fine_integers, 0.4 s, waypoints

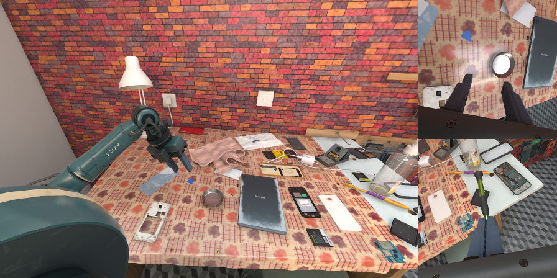R 549 -330 196, 69 16 -71, 23 -97 0, 1. L 418 381 142, 30 -26 -92, 23 -91 34, 46. Base. Head 35 30. Camera 103 52 517, 71 49 -51, 57 -82 0
54876,-33025,19610,-28040,-3189,-11578,83,41817,38089,14204,27734,4062,3824,4613,0,0,0,6108,5318

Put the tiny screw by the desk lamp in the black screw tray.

54869,-33018,19594,-28015,-3219,-11583,26,43240,47930,10501,29167,10475,2962,4613,15,0,-4,6053,5308
